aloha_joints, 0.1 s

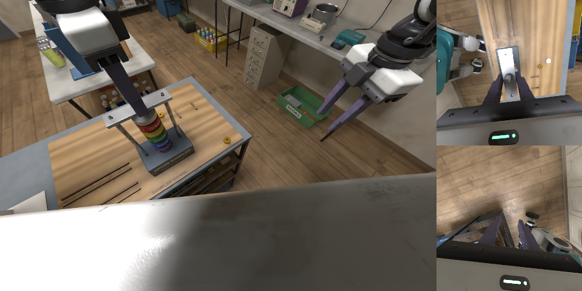R joints 118 74 -109 117 -80 94 -53, 378 -350 162, 0 0 -100, -100 -8 0, 50. L joints 127 38 -106 109 -61 89 7, 393 147 250, 0 0 -100, 86 51 0, 36. Torso joints 373. Base. Head -6 60. Camera 136 -7 485, 49 -5 -87, -10 -99 0
[2.209, 0.661, -1.842, 1.903, -1.061, 1.548, 0.126, 0.28, 2.052, 1.300, -1.904, 2.048, -1.398, 1.633, -0.920, 0.39, 0.373, 0.000, 0.000, 0.000, -0.101, 1.051]

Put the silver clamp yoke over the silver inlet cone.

[2.208, 0.662, -1.843, 1.906, -1.062, 1.546, 0.127, 0.39, 2.052, 1.300, -1.904, 2.048, -1.398, 1.633, -0.920, 0.39, 0.373, 0.000, 0.000, 0.000, -0.101, 1.050]
